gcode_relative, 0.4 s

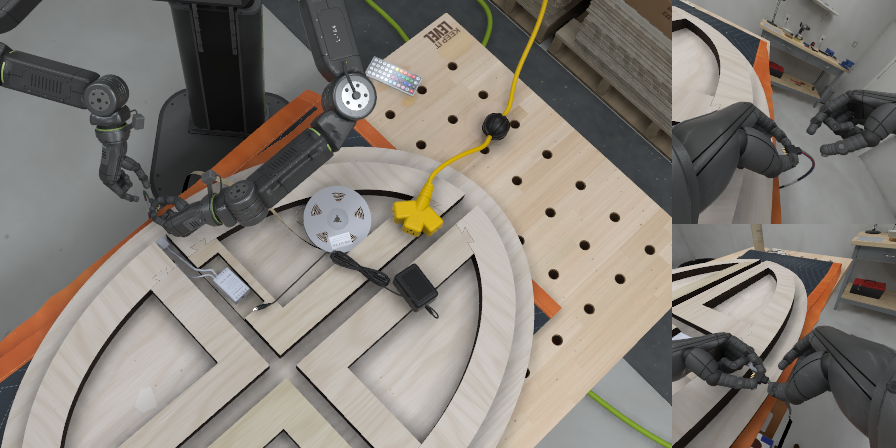R 514 -73 118, 23 58 -78, 83 -54 -16, 11, tips 12 23 105, 13 55 105, 5 37 62, -9 34 56, -18 33 50. L 532 -37 94, -55 -71 -44, -83 54 16, 4, tips 13 -28 104, 14 -51 105, 5 -38 53, -9 -35 47, -18 -35 43. Camera 1195 257 1643, -39 4 -92, -5 100 6

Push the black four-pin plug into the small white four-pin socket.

T1 G91 G1 X0.0 Y0.0 Z0.0 A0.0 B0.0 C0.0 S10.5
T2 G91 G1 X0.0 Y0.0 Z0.0 A0.0 B0.0 C0.0 S0.0
